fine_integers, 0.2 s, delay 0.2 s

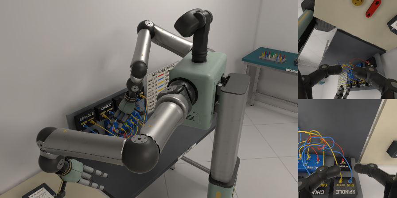R 400 90 321, 31 4 -95, 3 100 5, 22, tips 0 -21 129, 23 103 129, 0 19 130, -23 103 129. L 345 500 330, 8 -55 -83, 99 15 0, 17, tips 0 18 128, 23 -100 131, 0 -16 131, -23 -100 131. Base. Camera -231 1078 1077, 39 -79 -47, -90 -43 -2
40042,9011,32105,560,28281,654,2233,0,-2071,12875,2303,10258,12925,0,1932,13032,-2303,10271,12913,34451,50024,32987,17181,20063,-5290,1691,0,1813,12838,2303,-10027,13129,0,-1648,13057,-2303,-10029,13127,0,0,0

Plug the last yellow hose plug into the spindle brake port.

39853,9007,32201,520,28336,722,2256,0,-2060,12880,2303,10279,12908,0,1943,13024,-2303,10269,12927,34497,49980,33001,17183,20058,-5290,1707,0,1821,12855,2303,-10358,12803,0,-1701,13034,-2303,-10359,12801,16,-5,-1
